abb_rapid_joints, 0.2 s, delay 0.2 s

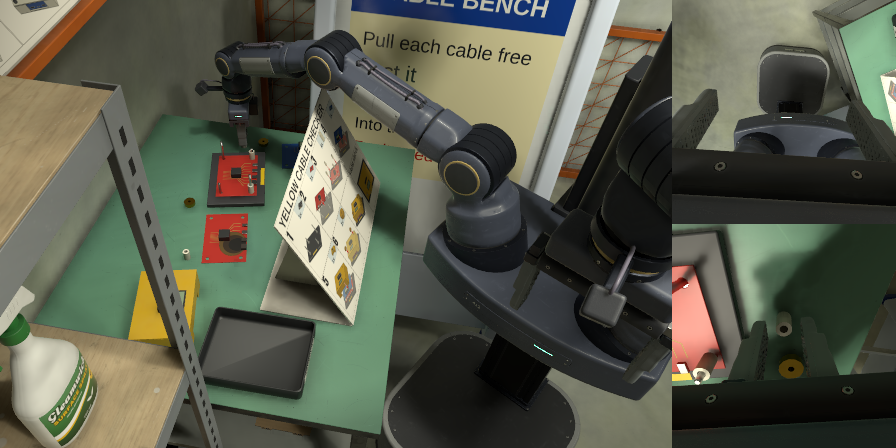R joints 86 58 -3 35 1 68 -43, 92 -820 34, 0 0 -100, -70 -71 0, 28. L joints -32 25 3 54 -19 111 29, 437 91 510, 0 0 -100, 0 -100 0, 110. Torso joints 576. Base. Camera 828 98 987, -52 -42 -74, -66 75 4
T_ROB_R: MoveAbsJ [86.1,57.9,-2.8,34.6,1.3,67.6,-43.0], vmax, fine, tool0;
T_ROB_R: g_MoveTo 27.7;
T_ROB_L: MoveAbsJ [-31.7,25.1,3.2,54.3,-19.0,111.3,29.4], vmax, fine, tool0;
T_ROB_L: g_MoveTo 110.0;
Set_torso [576.2];
Set_base [0.0,0.0,0.0];

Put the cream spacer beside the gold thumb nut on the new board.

T_ROB_R: MoveAbsJ [86.1,59.7,-2.8,33.7,1.4,66.6,-43.0], vmax, fine, tool0;
Set_base [0.0,-0.1,0.0];
